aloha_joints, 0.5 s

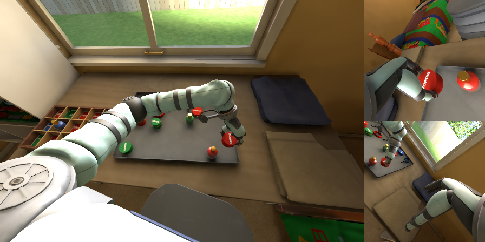R joints 88 147 -61 138 150 -67 10, 298 -365 341, -1 0 -100, 92 39 -1, 81, tips 13 -10 103, 18 89 104, 3 90 105. L joints 68 26 -55 96 111 -87 -13, 405 -64 97, 0 0 -100, 38 93 0, 30, tips 13 -9 104, 13 -66 105, 5 -37 55. Torso joints 200. Camera 158 24 548, 51 22 -83, 32 -95 -6
[1.190, 0.449, -0.952, 1.682, 1.942, -1.525, -0.233, 0.37, 0.013, -0.009, 0.104, 0.013, -0.066, 0.105, 0.005, -0.037, 0.055, 1.538, 2.568, -1.067, 2.401, 2.613, -1.166, 0.168, 1.00, 0.013, -0.010, 0.103, 0.018, 0.089, 0.104, 0.003, 0.090, 0.105, 0.200]

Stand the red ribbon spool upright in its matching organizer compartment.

[1.060, 0.794, -0.814, 1.958, 2.081, -1.562, -0.219, 0.19, 0.013, -0.021, 0.103, 0.014, -0.055, 0.103, 0.005, -0.038, 0.053, 1.539, 2.568, -1.070, 2.400, 2.612, -1.165, 0.165, 1.00, 0.013, -0.010, 0.103, 0.018, 0.089, 0.104, 0.003, 0.090, 0.105, 0.200]
